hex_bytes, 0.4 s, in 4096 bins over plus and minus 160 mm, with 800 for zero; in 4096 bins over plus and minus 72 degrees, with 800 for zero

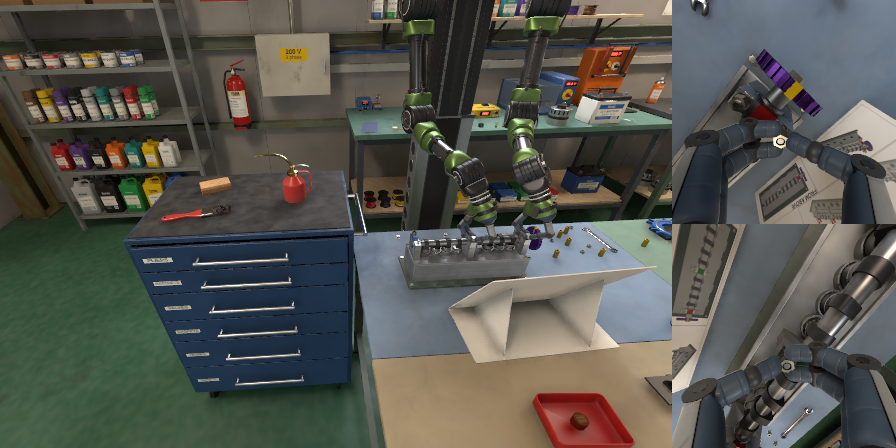R 448 648 857, 0 100 1, -66 0 75, 2, tips 0 -10 128, 12 9 130, -12 9 130. L 634 648 868, -1 100 1, 66 1 -75, 2, tips 0 10 128, 12 -10 130, -12 -8 130. Base. Camera 802, -1 56 83, 100 2 0

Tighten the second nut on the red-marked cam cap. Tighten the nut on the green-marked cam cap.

7E78207EA7FA80A341DBA80074F83F80089182880089F8248167F17E7801804348DB48008BD83E80076582680074B827800800800
